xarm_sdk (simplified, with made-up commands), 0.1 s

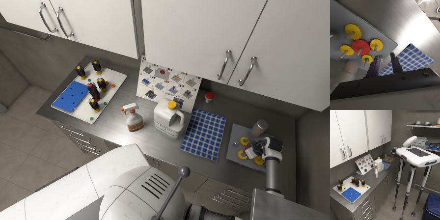R 758 -24 140, 4 20 -98, -99 10 -2, 31. Base. Camera 173 -56 1124, 31 43 -85, 84 -55 3
arm.set_servo_cartesian([757.9, -24.3, 139.8, -179.0, 11.5, -95.6])
arm.set_gripper_position(237)
base.move(0.0, 0.0, 0.0)

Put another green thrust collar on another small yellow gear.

arm.set_servo_cartesian([703.0, -48.7, 128.9, -177.4, 9.9, -86.8])
